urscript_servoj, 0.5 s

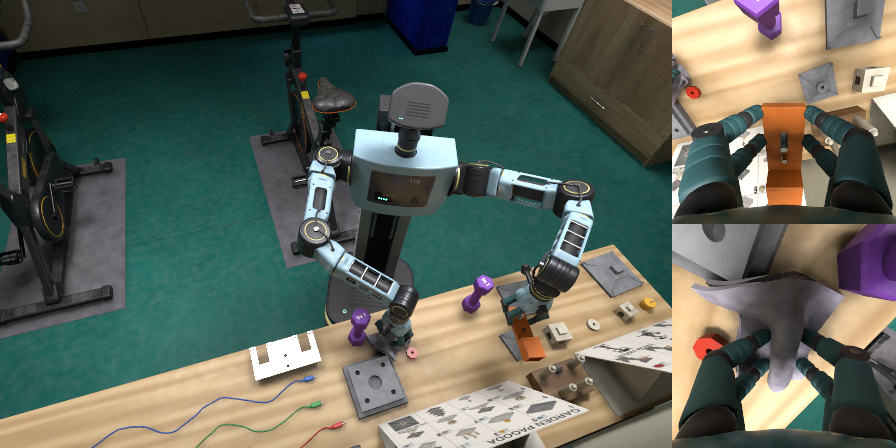R joints 85 8 -99 75 -93 79 16, 483 24 22, 0 0 -100, -61 -79 0, 28, tips 19 -21 131, 19 23 131, -19 22 132, -19 -24 131. L joints 128 62 -118 95 -72 95 128, 477 339 223, -1 -1 -100, -15 99 0, 38, tips 19 27 130, 19 -28 131, -19 -27 131, -19 28 131. Torso joints 641. Base. Camera 1010 -151 1206, -62 -3 -78, -10 99 4
servoj([1.4775, 0.1351, -1.7205, 1.3148, -1.6179, 1.3867, 0.2745]) # right
rq_move(191) # right
set_thumb([0.019, -0.021, 0.131]) # right
set_index([0.019, 0.023, 0.131]) # right
set_middle([-0.019, 0.022, 0.132]) # right
set_ring([-0.019, -0.024, 0.131]) # right
servoj([2.2276, 1.0737, -2.0548, 1.6540, -1.2600, 1.6545, 2.2393]) # left
rq_move(167) # left
set_thumb([0.019, 0.027, 0.130]) # left
set_index([0.019, -0.028, 0.131]) # left
set_middle([-0.019, -0.027, 0.131]) # left
set_ring([-0.019, 0.028, 0.131]) # left
set_torso([0.641])
set_base([0.000, 0.000, 0.0000])

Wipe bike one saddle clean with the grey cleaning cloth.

servoj([1.4760, 0.1353, -1.7217, 1.3141, -1.6182, 1.3861, 0.2743]) # right
rq_move(249) # right
set_thumb([0.019, -0.012, 0.131]) # right
set_index([0.019, 0.013, 0.132]) # right
set_middle([-0.019, 0.011, 0.132]) # right
set_ring([-0.019, -0.015, 0.131]) # right
servoj([2.2314, 1.0762, -2.0533, 1.6588, -1.2630, 1.6537, 2.2420]) # left
rq_move(201) # left
set_thumb([0.019, 0.007, 0.123]) # left
set_index([0.019, 0.006, 0.116]) # left
set_middle([-0.019, 0.006, 0.116]) # left
set_ring([-0.019, -0.006, 0.117]) # left
set_base([0.000, 0.000, -0.0004])
